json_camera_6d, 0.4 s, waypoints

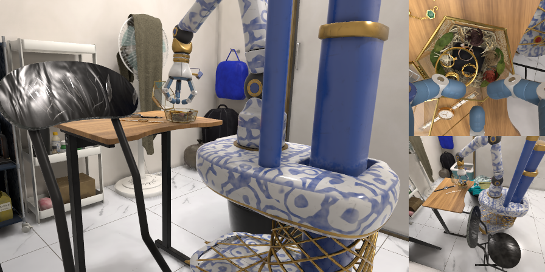R -96 -118 1113, -8 99 11, 17 12 -98, 27, tips 0 -22 132, 18 11 132, -18 11 132. Base. Camera 875, 2 -98 -21
{"arm": {"position": [-0.096, -0.118, 1.113], "rotation": [0.983, 0.058, 0.175, 0.167, 0.122, -0.978], "gripper": 0.027, "thumb": [0.000, -0.022, 0.132], "index": [0.018, 0.011, 0.132], "middle": [-0.018, 0.011, 0.132]}, "base": [0.000, 0.000, 0.000]}

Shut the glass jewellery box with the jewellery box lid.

{"arm": {"position": [-0.125, -0.196, 1.124], "rotation": [0.998, 0.021, 0.057, 0.053, 0.155, -0.987], "gripper": 0.030, "thumb": [0.000, -0.023, 0.132], "index": [0.020, 0.011, 0.132], "middle": [-0.020, 0.012, 0.132]}, "base": [0.000, 0.000, 0.000]}
